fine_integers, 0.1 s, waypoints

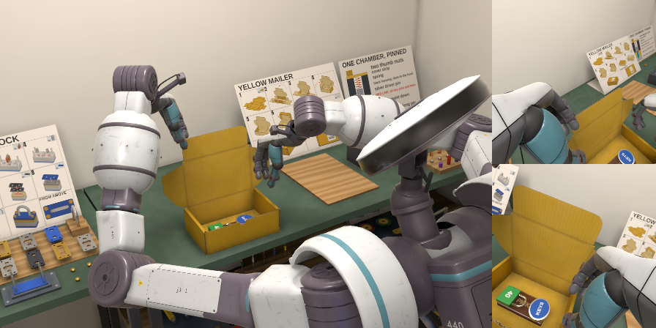R 770 -46 1038, 1 23 -97, 100 -3 1, 34, tips 21 31 152, 30 85 154, 6 86 154. L 814 177 1203, -10 -32 -94, -95 31 -1, 36, tips 21 -30 153, 30 -86 155, 6 -86 155. Base. Camera -561 690 1849, 80 -40 -45, -47 -88 -5
76957,-4579,103821,-21333,-20716,-2566,3402,2146,3112,15246,2985,8519,15402,566,8590,15399,81442,17729,120330,16685,-23101,2973,3592,2095,-2963,15310,2955,-8577,15497,551,-8612,15465,0,0,0

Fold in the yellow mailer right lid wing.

76724,-10450,104967,-20254,-19647,-4296,3658,2097,2927,15264,2966,8702,15423,564,8620,15424,83714,12859,120381,17933,-21871,3533,3602,2111,-2951,15311,2952,-8584,15495,553,-8620,15461,-8,-2,-4
